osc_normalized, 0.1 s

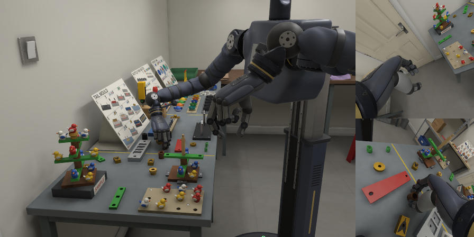R 402 -322 823, 0 0 -100, -6 100 0, 19, tips 16 29 124, 23 63 125, 6 63 125, -10 40 60, -21 40 54. L 420 370 1131, 0 0 -100, -96 29 0, 28, tips 14 -25 125, 23 -68 125, 6 -68 125, -10 -40 66, -21 -39 60. Base. Camera 717 947 1374, -28 -91 -31, -95 30 -3

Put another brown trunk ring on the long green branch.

[0.000, 0.015, 0.052, 0.000, 0.001, -0.014, 0.91, 0.000, 0.000, 0.000, 0.000, 0.000, 0.000, 0.000, 0.000, 0.000, 0.001, 0.006, -0.016, 0.000, 0.000, 0.000, 0.000, 0.000, 0.000, 0.000, 0.000, 0.000, 0.42, 0.000, 0.000, 0.000, 0.000, 0.000, 0.000, 0.000, 0.000, 0.000, 0.000, 0.000, 0.000, 0.000, 0.000, 0.000, 0.000, 0.000, 0.000]
